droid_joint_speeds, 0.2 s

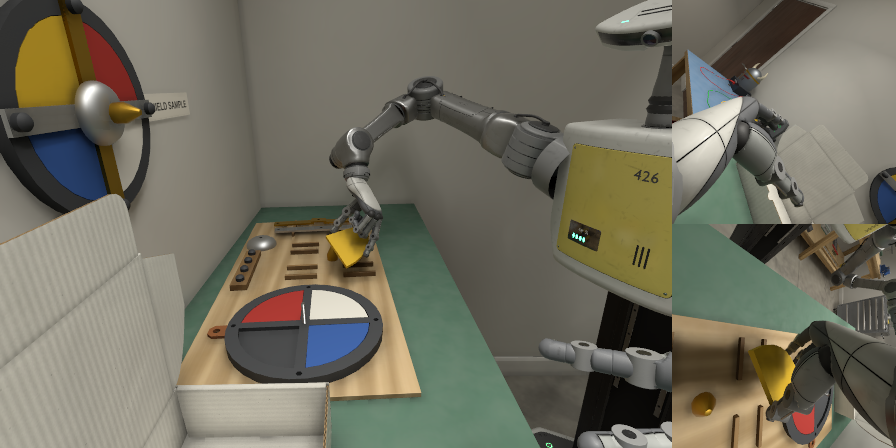R joints 97 102 -114 114 -50 51 56, 478 -366 98, 51 -2 -86, -48 82 -31, 61, tips 10 -1 134, 16 103 136, 7 48 70, -11 46 62. L joints 5 29 26 144 -152 59 -81, 538 296 250, 81 -59 2, -58 -81 -9, 104, tips 9 10 133, 25 -112 135, 6 -113 135, -11 -113 131. Torso joints 652. Base. Camera 747 447 452, -26 -90 -34, -96 29 -4

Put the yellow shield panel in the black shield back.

[0.25, -0.58, 0.15, -0.25, -0.45, 0.85, -0.12, 0.56, -0.003, 0.009, 0.000, 0.000, -0.005, 0.000, 0.000, 0.000, 0.000, 0.000, 0.000, 0.000, 0.00, 0.00, 0.00, 0.00, 0.00, 0.00, 0.00, 0.00, 0.000, 0.000, 0.000, 0.000, 0.000, 0.000, 0.000, 0.000, 0.000, 0.000, 0.000, 0.000, 0.000, 0.000, 0.000, 0.00]
